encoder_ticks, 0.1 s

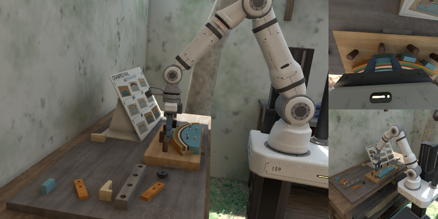R joints 80 24 117 0 39 -4, 141 -450 101, 0 0 -100, -97 -24 0, 40. Torso joints 469. Base. Camera 1165 -223 457, -94 -23 -25, -26 96 7
2957,2320,3384,2051,2488,2003,40,469,0,0,2048

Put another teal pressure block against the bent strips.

2957,2323,3385,2051,2484,2003,30,469,0,0,2048
